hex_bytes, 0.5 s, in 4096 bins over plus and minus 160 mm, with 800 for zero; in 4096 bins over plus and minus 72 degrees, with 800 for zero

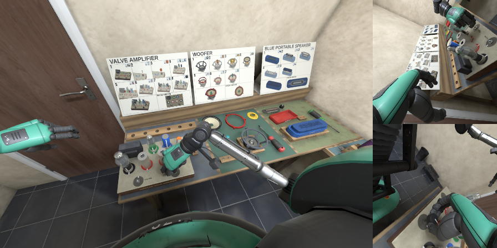R -45 501 213, -9 99 15, -85 0 -53, 19, tips 15 32 123, 24 65 125, 6 66 125, -10 43 56, -22 42 50. L -422 360 251, -6 85 53, -84 24 -48, 60, tips 15 -9 125, 23 -84 125, 7 -84 125, -10 -40 66, -21 -38 59. Base. Head -14 46. Camera 602, 0 74 68, 100 -1 0

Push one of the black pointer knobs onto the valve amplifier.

80B7D88517F68307E0F5680080080080080080080080080080080080080080080080080080080080080060C800800800800800800800800800800800800800800800800800800800800
